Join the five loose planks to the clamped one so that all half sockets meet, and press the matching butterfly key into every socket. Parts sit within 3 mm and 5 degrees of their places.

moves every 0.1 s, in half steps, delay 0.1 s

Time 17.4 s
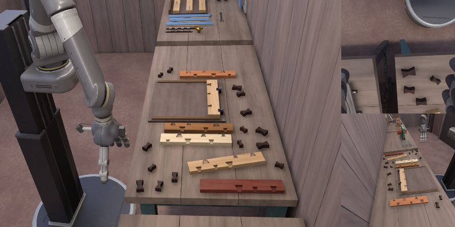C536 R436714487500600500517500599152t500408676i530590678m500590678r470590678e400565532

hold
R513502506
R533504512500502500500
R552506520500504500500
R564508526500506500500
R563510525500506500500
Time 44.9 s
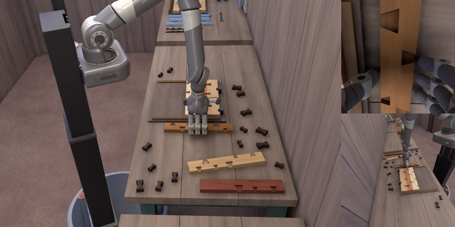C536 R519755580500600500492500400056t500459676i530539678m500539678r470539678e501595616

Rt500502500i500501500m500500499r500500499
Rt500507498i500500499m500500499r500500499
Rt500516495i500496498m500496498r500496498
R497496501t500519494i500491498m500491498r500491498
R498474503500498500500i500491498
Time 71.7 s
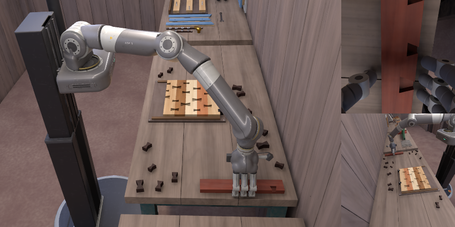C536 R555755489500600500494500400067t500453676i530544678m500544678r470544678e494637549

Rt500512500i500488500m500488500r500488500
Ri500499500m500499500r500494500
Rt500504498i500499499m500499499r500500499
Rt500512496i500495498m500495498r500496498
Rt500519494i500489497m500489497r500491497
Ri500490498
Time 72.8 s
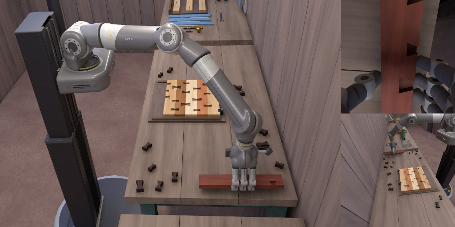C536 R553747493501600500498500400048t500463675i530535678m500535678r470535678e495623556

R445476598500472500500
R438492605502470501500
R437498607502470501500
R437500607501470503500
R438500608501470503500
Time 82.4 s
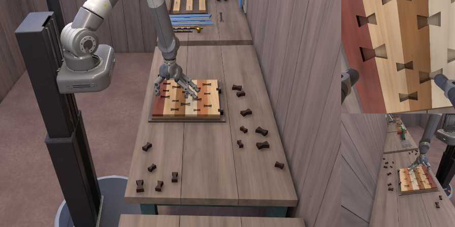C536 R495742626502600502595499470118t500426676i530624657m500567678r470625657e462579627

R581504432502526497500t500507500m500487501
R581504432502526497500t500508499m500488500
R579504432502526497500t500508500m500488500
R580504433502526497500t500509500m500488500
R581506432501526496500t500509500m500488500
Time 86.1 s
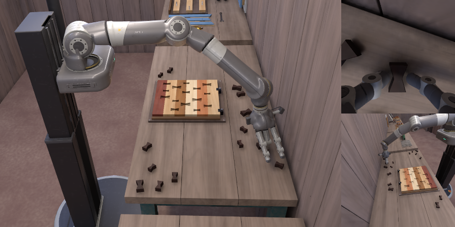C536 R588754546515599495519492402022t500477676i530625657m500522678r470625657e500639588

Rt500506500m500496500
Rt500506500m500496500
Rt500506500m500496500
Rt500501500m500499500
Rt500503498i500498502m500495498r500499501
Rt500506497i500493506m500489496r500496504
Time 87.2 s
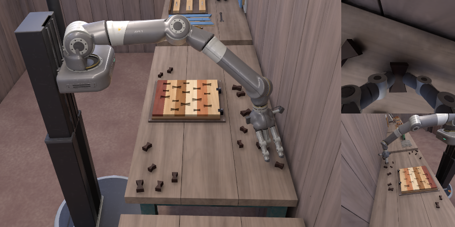C536 R588751547516599495519492402010t500483676i530614665m500517677r470614665e499633591

R435452558499506502500i500492505r500492505
R419470576499506502500i500492505r500492505e468420589
R411490583499508502500i500492505r500492505
R409500583499510502500i500492505r500492504
R409500583501508503500
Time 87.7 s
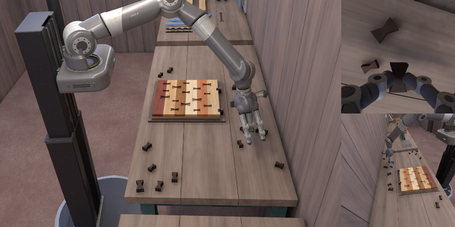C536 R568742565516599494512492401010t500483676i530603673m500517677r470602673e490612613

R407500582501508503500
R407502582499508502500r500496501
R409502583499508502500
R409500583501508503500e444468563
R410500582501508503500e440472561
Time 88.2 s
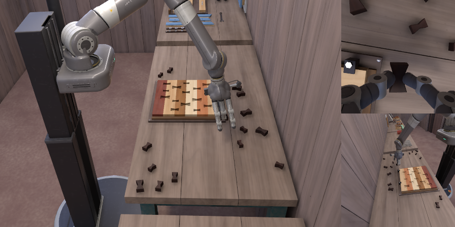C536 R543742588515599493504492400010t500483676i530598675m500517677r470595676e476599630

R410502582501508503500e438472557
R410500585502508501500e435474555
R410500582500508500500e432478556
R413502577499508502500e432484551
R421504572499508502500e436490546
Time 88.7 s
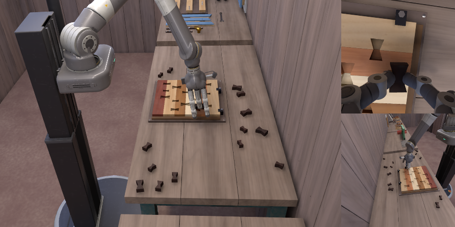C536 R518742611514599492497492400010t500483676i530598675m500517677r470594676e458592645

R439508556e450496536
R459510537502504501500e470502523
R479508517e488506511
R495502504e496502502
Re501500498
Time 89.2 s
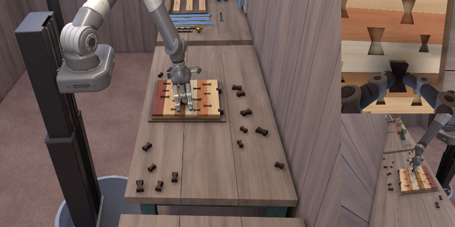C536 R506744623514599491492492401010t500483676i530598675m500517677r470594676e450592651

hold
R500500500
R502506501
R502510501
R502510501
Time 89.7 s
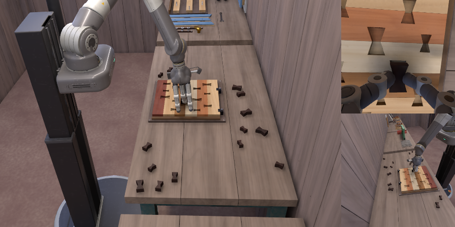C536 R507745623513599492493492401010t500483676i530598675m500517677r470594676e451593651

R500508500
R500508500
R500508500
R500506500
R500502500
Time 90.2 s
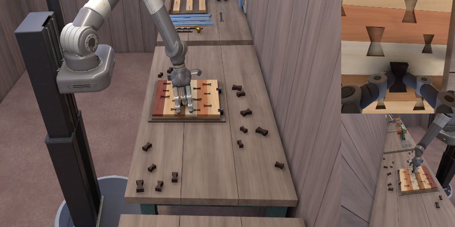C536 R507747623513599492493493401010t500483675i530598675m500517677r470594676e452594651

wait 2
Rt500504499m500494498
Rt500499500m500499500
Rt500498500m500501500
Rt500497500m500502500
Rt500496500m500503499
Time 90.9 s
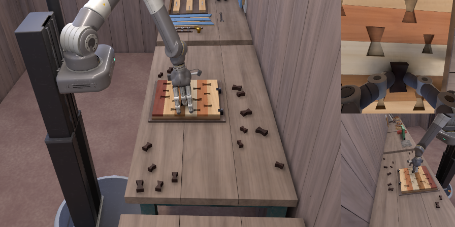C536 R507747623513599492493493401013t500483675i530598675m500519678r470594676e452594651

Rt500492500i500508496m500504499r500509496
Rt500491501i500515491m500504500r500519490
Rt500491501i500514491m500502501r500518490
R501496498t500492501i500510493r500516490
R499486497i500510492r500513490
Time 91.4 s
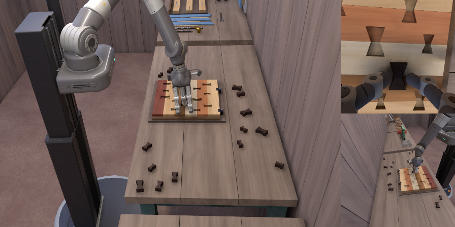C536 R507747623513599492493493401026t500474675i530613667m500523678r470613666e452594651

R498480492t500498501i500511491r500511492
R496478481t500502500i500509492r500507494
R496486473t500503500i500506495r500504497
R497496469
R497504476t500502500
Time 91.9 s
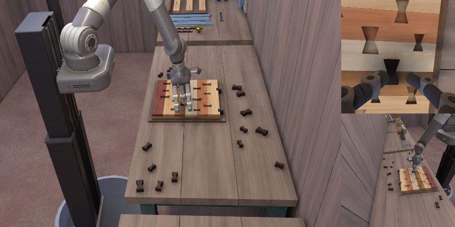C536 R506743618514599492493493401027t500473676i530624657m500523678r470625657e453589647

R498508489
R499510497
R500510500
R500508500
hold
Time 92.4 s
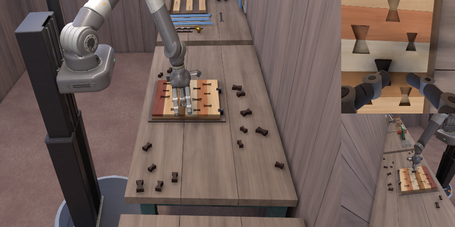C536 R506745616514599492493493401024t500475676i530625657m500523678r470625657e455590646

hold
R516492498499496502500t500498501m500501500
R538482494498492503500t500497501
R573484491498486503500t500498500
R605494490499482504500t500499500
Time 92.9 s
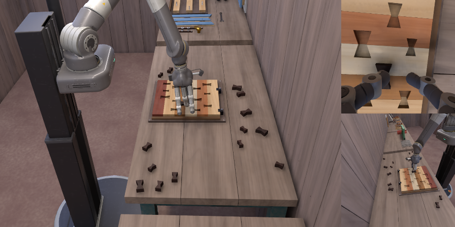C536 R511742615512599492497492400026t500474676i530625657m500524678r470625657e457592646

R623498485500478507500
R628498484500478507500
R627498486499478504500
R627500486499476504500
R624500486499476504500e563568463
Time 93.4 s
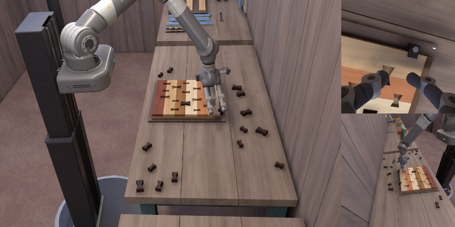C536 R545742611507599493518492402027t500473676i530625657m500524678r470625657e474607639

R621500487499478504500
R610504489499480504500
R600508490499482502500
R582518492500486500500
R558528495500490500500
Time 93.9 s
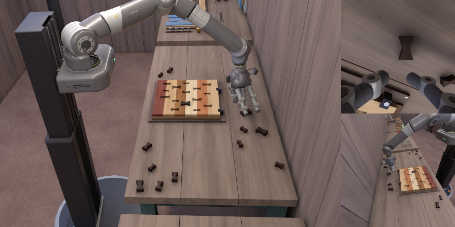C536 R575743607503600492537492408027t500473676i530625657m500524678r470625657e489628625

R532526499501494498500
R513512502
hold
R499500502
hold
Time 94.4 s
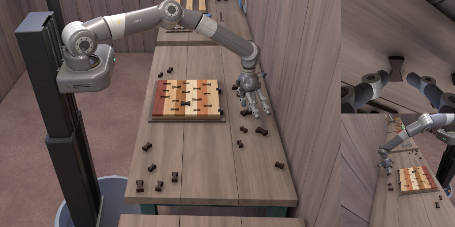C536 R581747607503600493541492409027t500473676i530625657m500524678r470625657e491634621

R499508502
R499522502
R500532500
R500530500
R500520500
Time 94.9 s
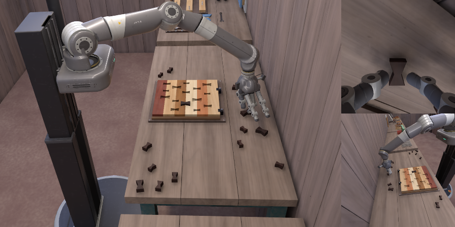C536 R581753607503600493541492409027t500473676i530625657m500524678r470625657e492638621

hold
hold
hold
hold
Rt500506500m500495500
hold
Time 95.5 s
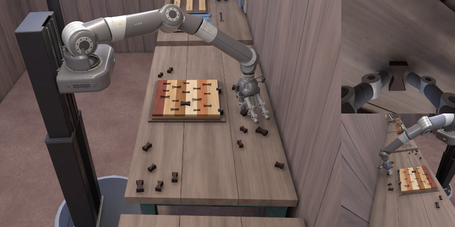C536 R581754607504600493541492409026t500474676i530625657m500523678r470625657e492639620

Rm500495500
Rt500506500m500494500
Rt500505500m500495500
Rt500505500m500494500
Rt500502499m500497499
Rt500505498i500497503m500492497r500498502
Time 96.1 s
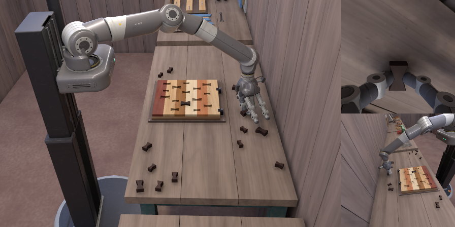C536 R581754607504600493541492409012t500481677i530625657m500517679r470625657e492639620

Rt500508496i500493506m500487494r500494505
Ri500493506m500486494r500491508
R499488502t500509496i500492506m500486494r500491507
R496464502t500509497i500492506r500492506
R480442513500502500500i500492506r500492506
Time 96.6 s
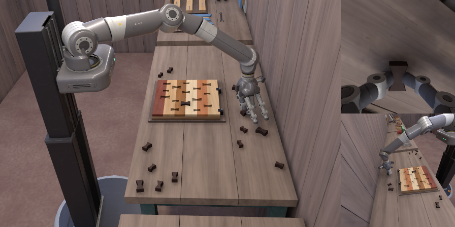C536 R581752607504600493541492409010t500482675i530616664m500516678r470615665e491636621

R455434528499508502500i500492505r500492505
R432444544499512502500i500492505r500492505e452426564
R415468556499514502500i500493504r500495503e443438572
R403488563499516502500i500492504r500494503e435448572
R399496565499516502500e433456568
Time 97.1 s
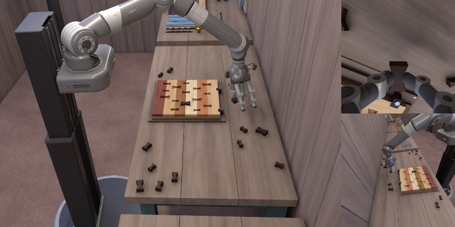C536 R565740618503600493532492406010t500482676i530605672m500516678r470605671e478617638

R399498565501516503500i500494503r500495502e432462563
R400500564501516503500i500494503r500495502
R401502562499516502500r500495502
R400502564499516502500r500495502
R400500564499516502500
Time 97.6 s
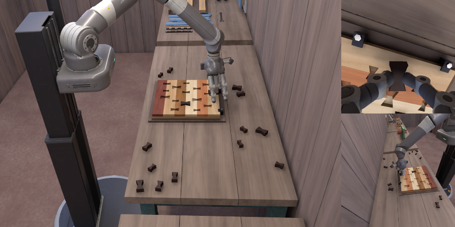C536 R538739636502600492517492402010t500482676i530596676m500516678r470597675e458607654

R403500563499516502500
R403500563499516502500
R403500563502516501500
R406504562502516501500e419492532
R412508557499514502500
